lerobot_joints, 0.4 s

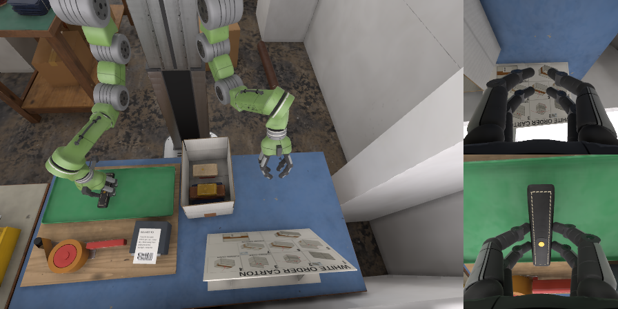R joints 11 -12 47 70 48 -132 -52, 471 -277 868, 1 -1 -100, 2 100 -1, 31, tips 18 -22 146, 18 25 146, -18 24 146, -18 -23 146. L joints 26 -17 56 92 55 -132 -66, 499 370 1033, 44 10 -89, -1 99 10, 20, tips 18 18 147, 18 -18 146, -18 -18 146, -18 18 146. Torso joints 770. Base. Camera 786 160 1713, -47 8 -88, 8 100 5
{"right_j1.pos": 11.3, "right_j2.pos": -11.9, "right_j3.pos": 47.0, "right_j4.pos": 70.1, "right_j5.pos": 48.1, "right_j6.pos": -132.3, "right_j7.pos": -51.8, "right_grip.pos": 25, "right_thumb_x.pos": 18.3, "right_thumb_y.pos": -22.2, "right_thumb_z.pos": 146.4, "right_index_x.pos": 18.4, "right_index_y.pos": 25.0, "right_index_z.pos": 146.0, "right_middle_x.pos": -18.4, "right_middle_y.pos": 24.5, "right_middle_z.pos": 146.1, "right_ring_x.pos": -18.4, "right_ring_y.pos": -22.7, "right_ring_z.pos": 146.3, "left_j1.pos": 25.9, "left_j2.pos": -16.5, "left_j3.pos": 55.7, "left_j4.pos": 91.6, "left_j5.pos": 54.5, "left_j6.pos": -131.8, "left_j7.pos": -65.7, "left_grip.pos": 16, "left_thumb_x.pos": 18.2, "left_thumb_y.pos": 17.9, "left_thumb_z.pos": 146.8, "left_index_x.pos": 18.4, "left_index_y.pos": -17.9, "left_index_z.pos": 146.2, "left_middle_x.pos": -18.4, "left_middle_y.pos": -18.1, "left_middle_z.pos": 146.3, "left_ring_x.pos": -18.4, "left_ring_y.pos": 18.0, "left_ring_z.pos": 146.4, "t1.pos": 769.6, "forward.pos": 0.0, "left.pos": 0.0, "turn_left.pos": 0.0}

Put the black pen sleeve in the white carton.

{"right_j1.pos": -0.7, "right_j2.pos": -17.9, "right_j3.pos": 67.1, "right_j4.pos": 63.0, "right_j5.pos": 58.6, "right_j6.pos": -146.7, "right_j7.pos": -12.3, "right_grip.pos": 13, "right_thumb_x.pos": 18.3, "right_thumb_y.pos": -13.4, "right_thumb_z.pos": 143.7, "right_index_x.pos": 18.4, "right_index_y.pos": 12.3, "right_index_z.pos": 142.6, "right_middle_x.pos": -18.4, "right_middle_y.pos": 11.7, "right_middle_z.pos": 142.8, "right_ring_x.pos": -18.4, "right_ring_y.pos": -10.2, "right_ring_z.pos": 142.6, "left_j1.pos": 25.9, "left_j2.pos": -16.5, "left_j3.pos": 55.2, "left_j4.pos": 91.7, "left_j5.pos": 54.1, "left_j6.pos": -131.2, "left_j7.pos": -66.1, "left_grip.pos": 16, "left_thumb_x.pos": 18.3, "left_thumb_y.pos": 18.1, "left_thumb_z.pos": 146.5, "left_index_x.pos": 18.4, "left_index_y.pos": -18.2, "left_index_z.pos": 146.3, "left_middle_x.pos": -18.4, "left_middle_y.pos": -18.4, "left_middle_z.pos": 146.4, "left_ring_x.pos": -18.4, "left_ring_y.pos": 18.0, "left_ring_z.pos": 146.5, "t1.pos": 772.0, "forward.pos": 0.0, "left.pos": 0.0, "turn_left.pos": 0.0}
